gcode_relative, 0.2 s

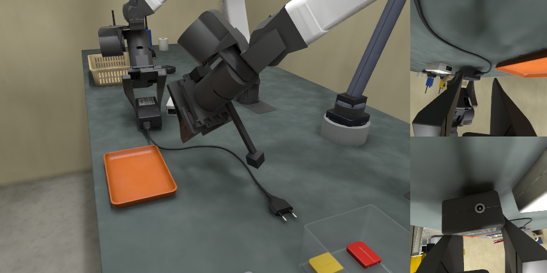R 375 -305 26, 13 61 -78, -97 24 2, 55. L 357 -69 60, 13 -76 -64, 98 18 -1, 46. Camera 590 399 329, -42 -78 -46, -88 48 0

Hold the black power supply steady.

T1 G91 G1 X-1.8 Y20.4 Z-3.0 A-0.2 B0.0 C7.8 S44.3
